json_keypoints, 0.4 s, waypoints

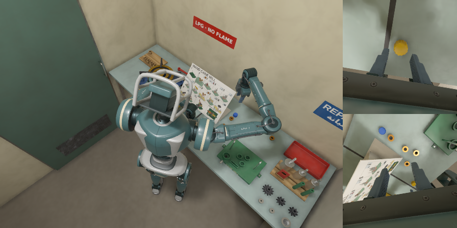R 415 -379 1173, 0 0 -100, -95 -33 0, 46. L 287 -98 904, 0 -1 -100, -51 -86 0, 44. Base. Camera -451 -200 2153, 53 17 -83, 28 -96 -2
{"right": {"points": [414.5, -378.8, 1293.3, 446.3, -368.3, 1173.4, 383.6, -389.9, 1173.2]}, "left": {"points": [287.2, -96.8, 1024.1, 271.1, -125.0, 904.2, 303.7, -70.1, 904.0]}, "base": [0.0, 0.0, 0.000]}

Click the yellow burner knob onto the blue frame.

{"right": {"points": [414.5, -378.6, 1293.4, 446.3, -368.1, 1173.5, 383.7, -389.8, 1173.3]}, "left": {"points": [286.1, -98.4, 995.8, 268.0, -130.6, 876.0, 304.7, -67.7, 875.7]}}
